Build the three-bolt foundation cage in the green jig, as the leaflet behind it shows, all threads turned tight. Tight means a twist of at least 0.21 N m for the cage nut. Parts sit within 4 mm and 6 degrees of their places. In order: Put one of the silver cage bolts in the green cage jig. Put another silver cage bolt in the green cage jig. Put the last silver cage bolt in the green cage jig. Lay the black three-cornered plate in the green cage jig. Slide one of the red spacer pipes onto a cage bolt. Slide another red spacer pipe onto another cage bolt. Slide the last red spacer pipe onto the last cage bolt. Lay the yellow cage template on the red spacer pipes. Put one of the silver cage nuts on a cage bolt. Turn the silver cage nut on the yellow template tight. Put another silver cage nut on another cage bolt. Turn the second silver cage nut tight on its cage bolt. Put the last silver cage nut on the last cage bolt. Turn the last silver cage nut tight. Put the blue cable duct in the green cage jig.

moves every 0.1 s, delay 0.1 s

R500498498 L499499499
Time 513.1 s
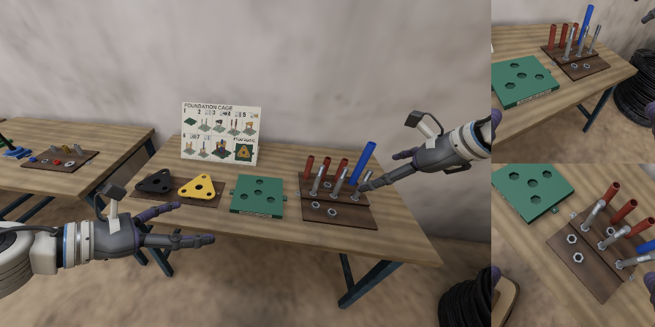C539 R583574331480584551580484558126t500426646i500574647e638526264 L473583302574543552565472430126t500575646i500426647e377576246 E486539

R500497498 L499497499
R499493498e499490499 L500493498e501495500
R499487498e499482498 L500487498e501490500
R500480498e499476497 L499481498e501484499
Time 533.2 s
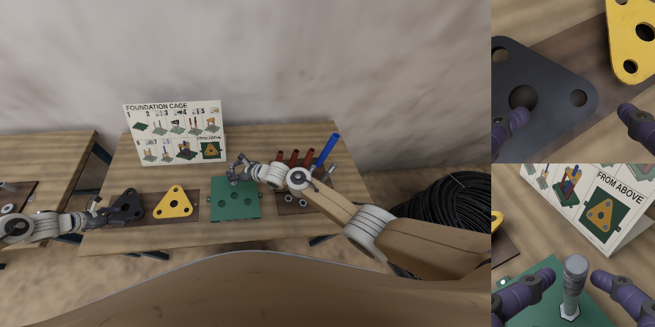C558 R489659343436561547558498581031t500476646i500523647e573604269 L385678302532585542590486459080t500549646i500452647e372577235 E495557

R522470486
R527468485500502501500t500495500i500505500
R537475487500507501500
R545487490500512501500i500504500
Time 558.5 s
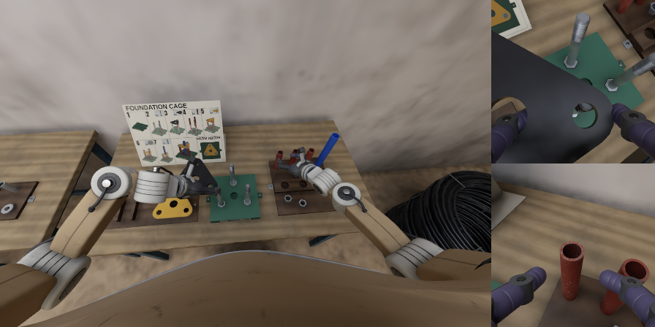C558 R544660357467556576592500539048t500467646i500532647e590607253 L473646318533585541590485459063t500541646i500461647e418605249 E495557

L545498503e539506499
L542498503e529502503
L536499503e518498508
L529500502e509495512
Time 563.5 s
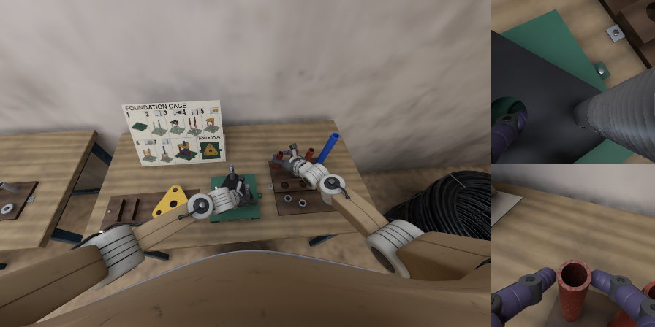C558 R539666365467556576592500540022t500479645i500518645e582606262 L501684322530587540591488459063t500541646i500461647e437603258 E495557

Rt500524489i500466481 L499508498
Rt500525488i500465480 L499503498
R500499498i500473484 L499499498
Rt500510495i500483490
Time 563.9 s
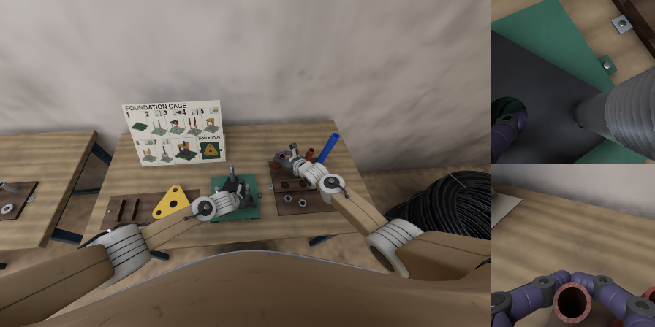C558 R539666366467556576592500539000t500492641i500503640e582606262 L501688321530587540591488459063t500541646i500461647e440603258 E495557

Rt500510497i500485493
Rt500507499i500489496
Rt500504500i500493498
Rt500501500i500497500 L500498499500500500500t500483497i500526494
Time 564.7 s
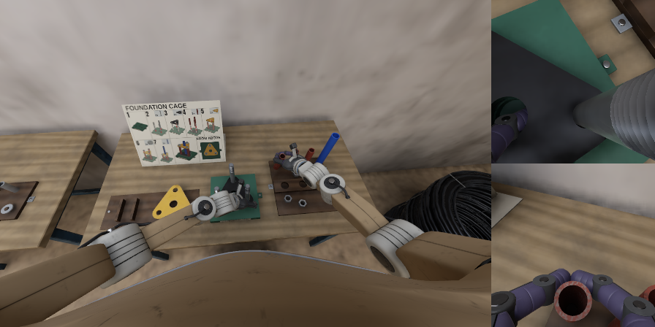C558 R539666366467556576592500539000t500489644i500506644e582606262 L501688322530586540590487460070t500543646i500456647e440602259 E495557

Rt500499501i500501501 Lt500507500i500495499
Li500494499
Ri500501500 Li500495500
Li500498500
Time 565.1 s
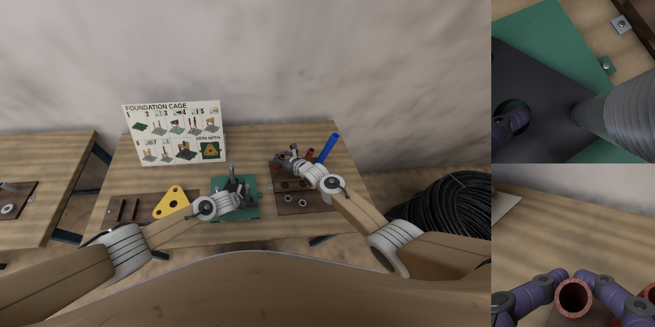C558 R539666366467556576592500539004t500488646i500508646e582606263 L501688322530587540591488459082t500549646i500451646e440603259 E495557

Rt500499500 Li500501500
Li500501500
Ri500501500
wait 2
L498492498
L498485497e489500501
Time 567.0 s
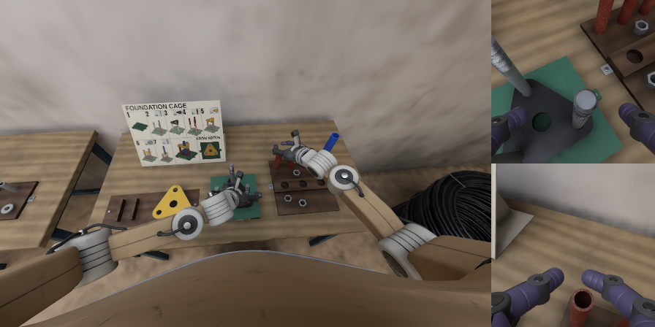C558 R536648364466556575591500542015t500484646i500515646e588606260 L500658320526577558593496463083t500550646i500451646e423603257 E495557

R502503496t500491500i500509500 L499484498504499500500t500499500i500503500
R505507493t500484500i500517500 L498471497507498500500t500495500i500508500
R506510492500501500500 L491468495507498500500t500498500i500504500
R506510492 L481474493t500500501i500499500
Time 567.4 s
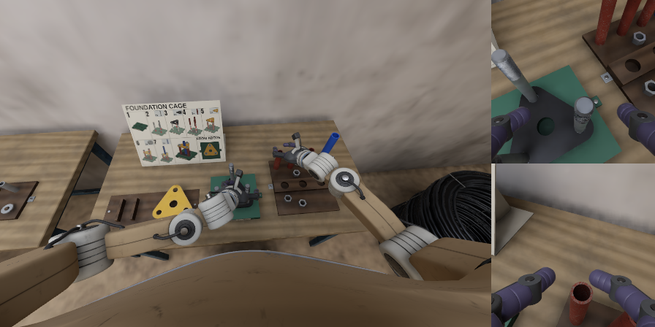C558 R538650363466556575591500541042t500470646i500528646e588606258 L498649319525573563593499464074t500547646i500456646e420601261 E495557

R506511492500501500500i500504500 L465485491500500500500t500502500e465496492
R506510491 L451493490496501499500e456501471
R505510491 L443498489494502499500i500498500e457504454
R505510491501501500500 L441499489493503500500e464503451
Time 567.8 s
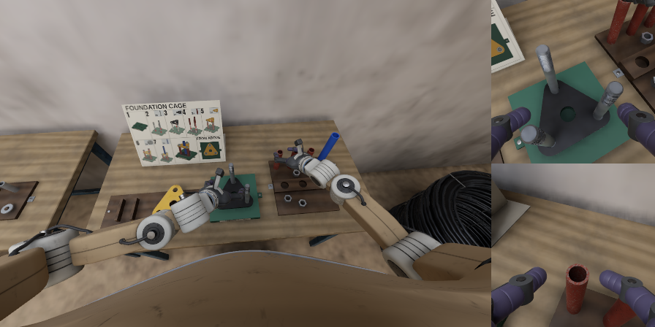C558 R541655360466556576591500541048t500468646i500532646e590607255 L481645316527575560593496463079t500549646i500453646e404600251 E495557

R506510492 L440500489493503500500e469496462
R506509493 L441504488493502500500e468488477
R505506496 L444514488493502500500
L450525490493502500500
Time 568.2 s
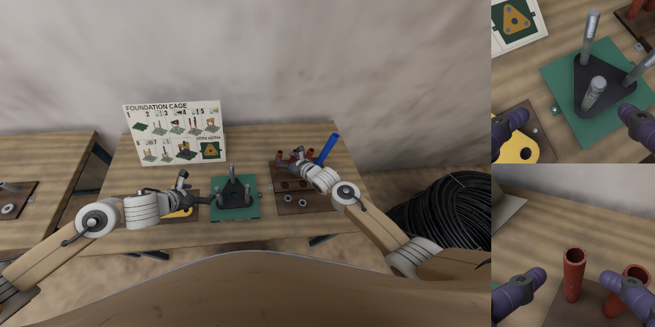C558 R543659357467556576592500540048t500468646i500532646e590607254 L460646312529580553592493461080t500549646i500452646e394598241 E495557

R500498499 L458536492494502500500
L465543493495501500500
L469548493496501500500
L473546494497501500500
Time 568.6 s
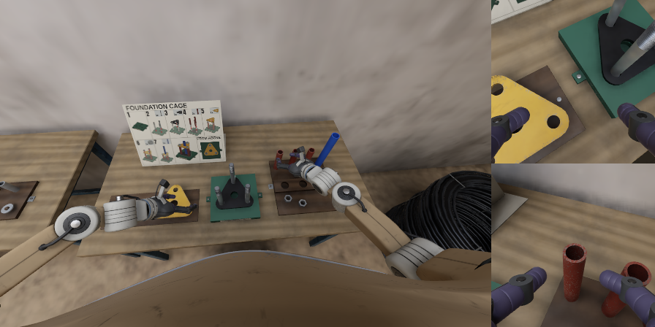C558 R543659357467556576592500540048t500468646i500532646e591607254 L443662308530584546591490459080t500549646i500452646e385593234 E495557

L478539495498501500500
L484528496
L492514497499500500500
L498503498
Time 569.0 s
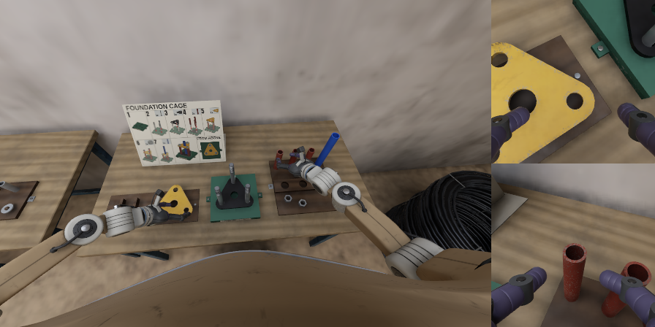C558 R543659357467556576592500540048t500468646i500532646e591607254 L435678307531585542590488458080t500549646i500452646e387594232 E495557

hold
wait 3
R501499499 L502499499
R502499499
hold
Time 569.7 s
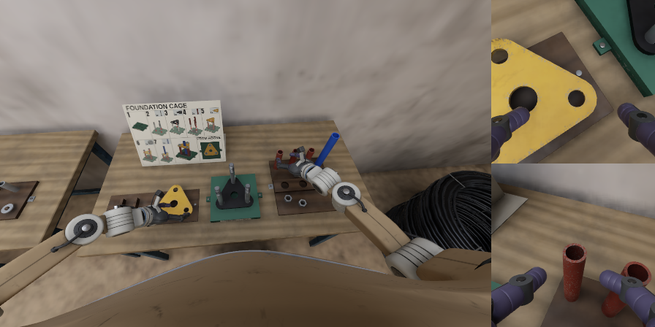C558 R543659357467556576592500540048t500468646i500532646e591607254 L435678307531585542590488458080t500549646i500452646e387594232 E495557

hold
hold
R497504506t500503500i500496500
R494509513500501500500t500510498i500485497
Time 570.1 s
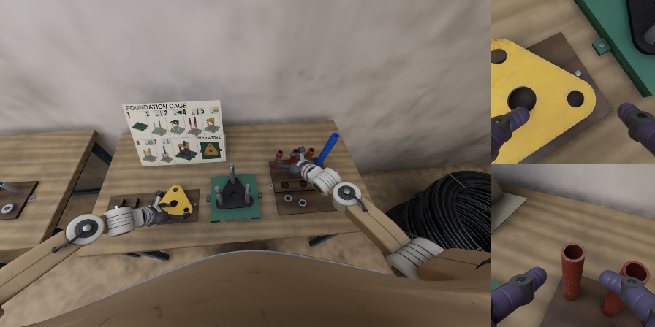C557 R543660358467556576592500540047t500468646i500531646e590607255 L435678307531585542590488458080t500549646i500452646e387594233 E495557

R493510515t500504500i500495500
R495509513t500506499i500491498
R496507511t500499501i500504501
R496505508t500499501i500503501
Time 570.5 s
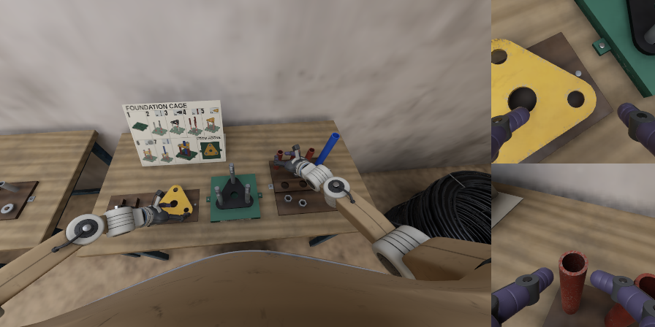C558 R541664364468556577592500539031t500475645i500522645e585607260 L435678307531585542590488458080t500549646i500452646e387594232 E495557

R498503505499500500500
R499501502
hold
hold
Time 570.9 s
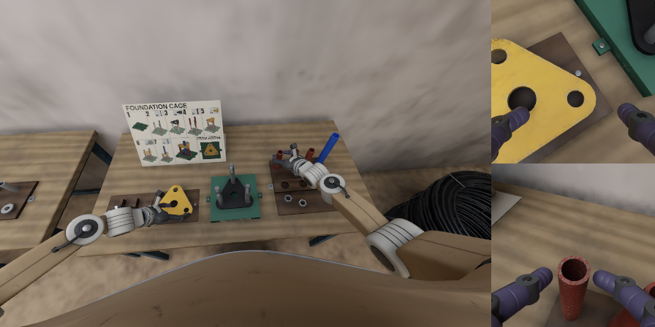C558 R540666366468556576592500539036t500473646i500526646e583606263 L435678306531585542590488458080t500549646i500452646e387594232 E495557

hold
Rt500511500i500490500
Rt500507498i500490498
Rt500517494i500475491
Rt500525487i500463480
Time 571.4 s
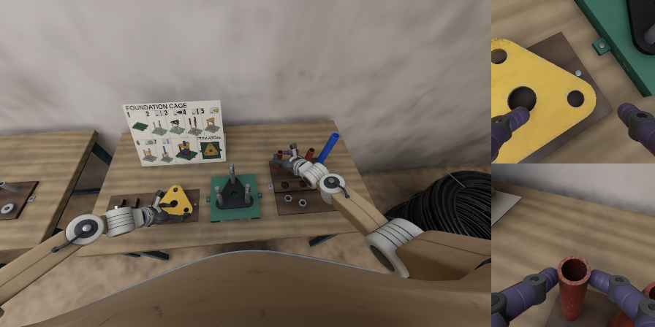C558 R540666366468556576592500539023t500480645i500519646e583606263 L435678306531585542590488458080t500549646i500452646e387594232 E495557

Rt500528486i500461478
hold
Rt500527487i500463479
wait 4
R501497499
hold
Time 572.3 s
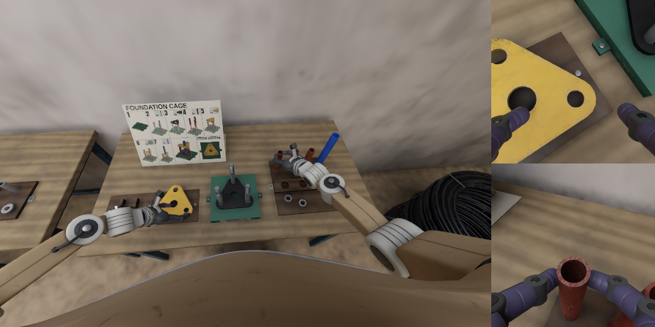C558 R540666366468556576592500539020t500481644i500518645e583606263 L435678306531585542590488458080t500549646i500452646e387594232 E495557

hold
hold
R500485499
R500472499
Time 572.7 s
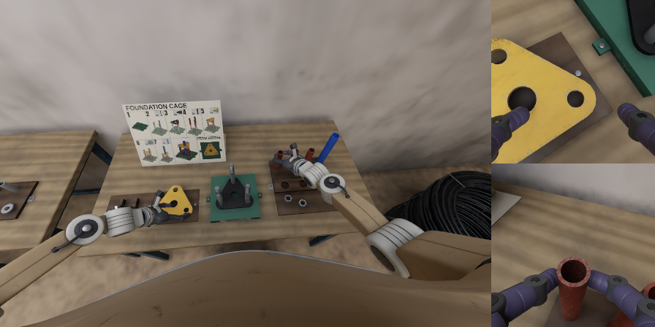C558 R540666366468556576592500539020t500481644i500518645e583606263 L435678306531585542590488458080t500549646i500452646e387594232 E495557

R498462497500499500500
R494457495500498500500e513498497
R487452493501496500500e511498499
R480451490501495500500e506498502
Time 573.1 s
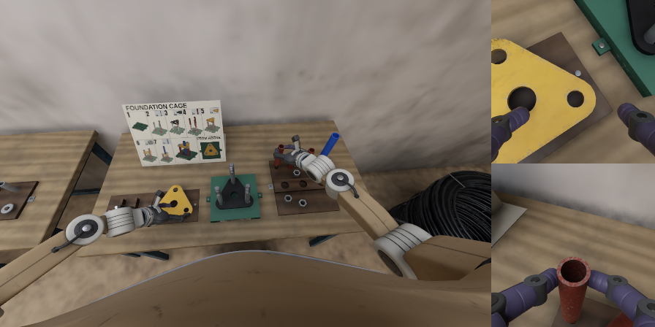C558 R538650365466556575591500541020t500481644i500518645e588606260 L435678306531585542590488458080t500549646i500452646e387594232 E495557

R475451489500494500500
R473452488500493500500
R471454487500492500500
R467457485500492501500
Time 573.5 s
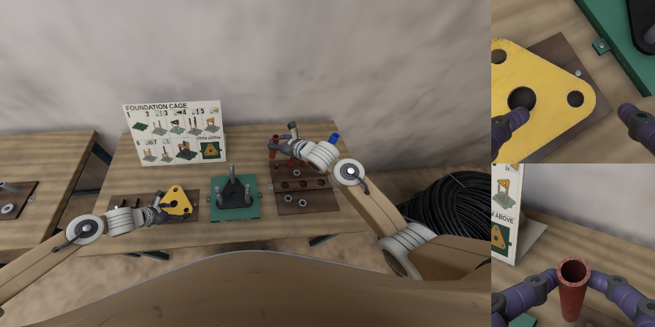C558 R528631360460556572588500548020t500481644i500518645e587605262 L435678306531585542590488458080t500549646i500452646e387594232 E495557

R461466483500490501500
R456477480500489500500e482499513
R452487479500488500500e481499511
R452494479500488500500e480499508
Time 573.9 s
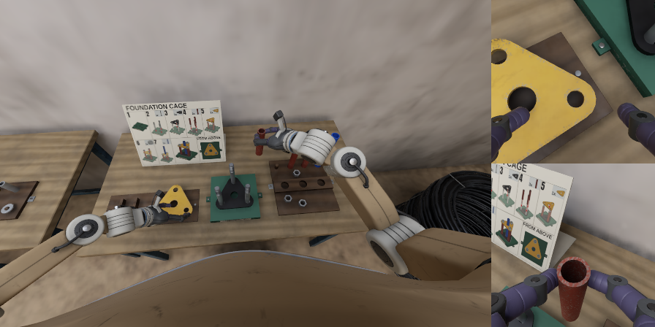C558 R513620354452556567581500558020t500481644i500518645e582605265 L435678306531585542590488458080t500549646i500452646e387594232 E495557

R456499480500488500500e481499506
R461502481500490501500e483499505
R471505485500492501500
R481507490500495500500
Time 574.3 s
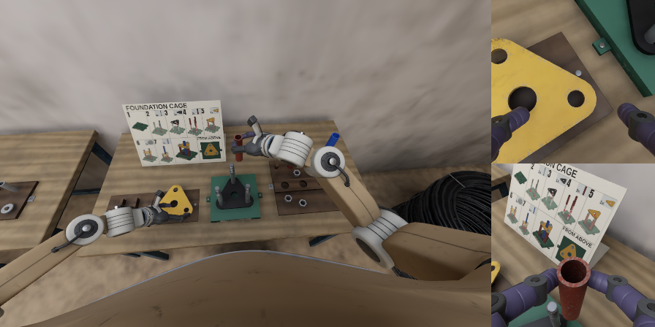C558 R493620345441556558570500571020t500481644i500518645e574605268 L435678306531585542590488458080t500549646i500452646e387594232 E495557

R491505494500497500500
hold
hold
hold
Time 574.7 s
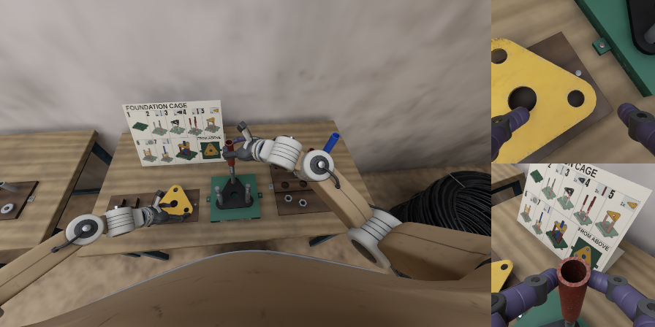C558 R489622343439556556567500574020t500481644i500518645e573605268 L435678306531585542590488458080t500549646i500452646e387594232 E495557

hold
hold
R502499499
hold
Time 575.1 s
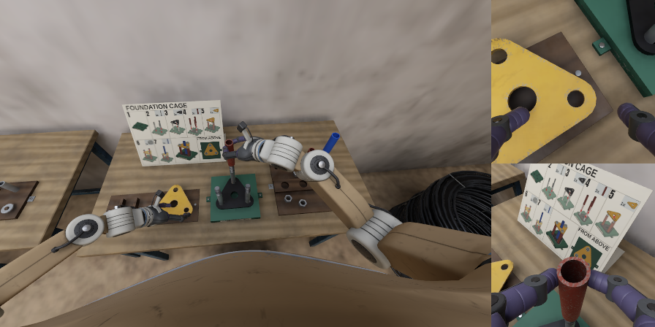C558 R489622343439556556567500574020t500481644i500518645e573605268 L435678306531585542590488458080t500549646i500452646e387594232 E495557

hold
hold
R501500499
R500501500
R500504500
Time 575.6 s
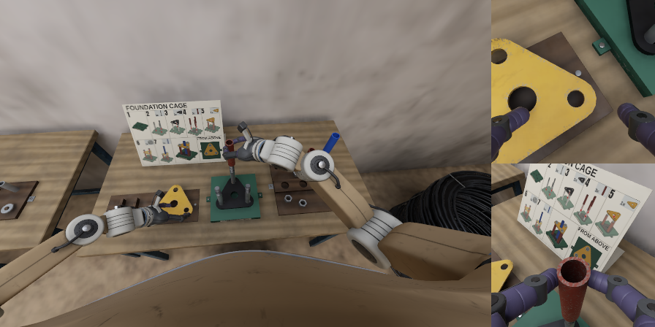C558 R489623344439556556567500574020t500481644i500518645e573605268 L435678306531585542590488458080t500549646i500452646e387594232 E495557

R501508499
R502518499
R502528499
R501538499
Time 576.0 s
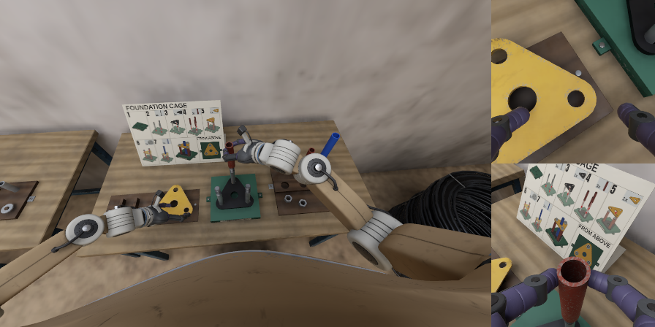C558 R489629344439556556567500574020t500481644i500518645e574606266 L435678306531585542590488458080t500549646i500452646e387594232 E495557

R501544498
R502548498
R502546498e495500500
R502538499
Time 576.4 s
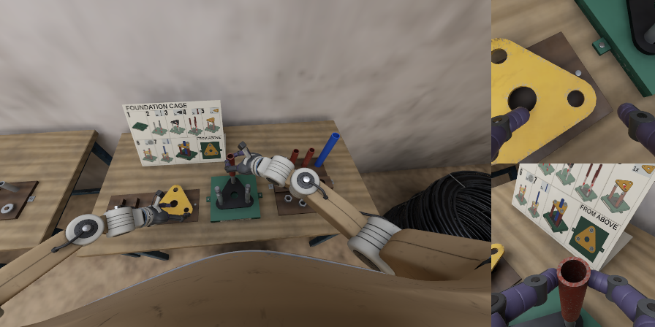C558 R489648344439556556567500574020t500481644i500518645e572607264 L435678306531585542590488458080t500549646i500452646e387594232 E495557

R501528499
R501519498
R501513498
R501506498
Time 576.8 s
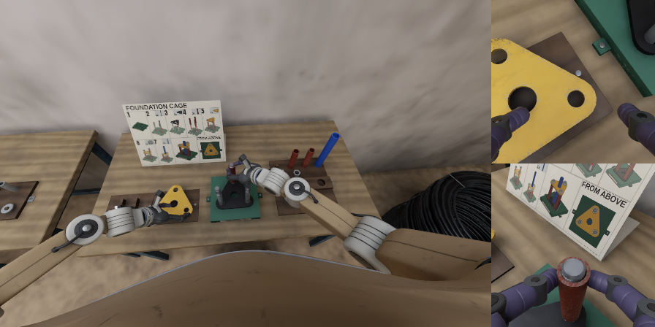C558 R489660344439556556567500574020t500481644i500518645e570606264 L435678306531585542590488458080t500549646i500452646e387594232 E495557

hold
hold
hold
R501499499t500514495i500479492
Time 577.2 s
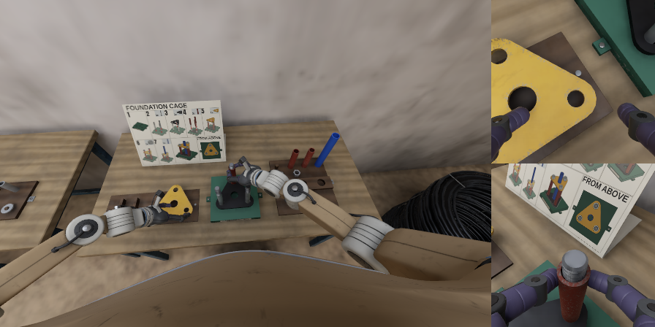C558 R489661344439556556567500574021t500481645i500518645e569606264 L435678306531585542590488458080t500549646i500452646e387594232 E495557

Rt500499500i500499500
Rt500498500i500502500
Rt500496500i500504500
Rt500495500i500506500
Rt500494500i500507500
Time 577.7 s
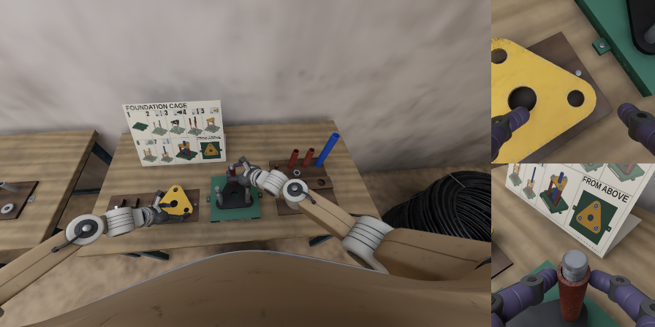C558 R488661344439556556567500574029t500477645i500523646e569606264 L435678307531585542590488458080t500549646i500452646e387594232 E495557

Rt500496501i500505501
hold
Rt500499501
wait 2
R505486496
